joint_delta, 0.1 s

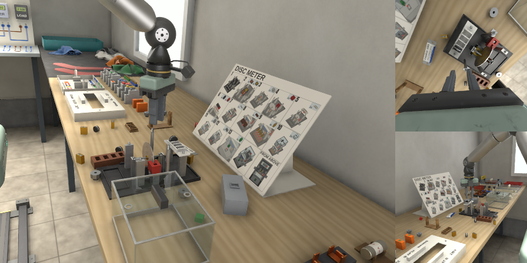R joints 19 23 3 102 -1 55 36, 518 -146 139, 1 0 -100, -79 -62 -1, 26. Torso joints 469. Base. Camera 229 -834 414, 49 79 -38, 87 -49 10

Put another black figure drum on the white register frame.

R516477532538488487367500 B500500500
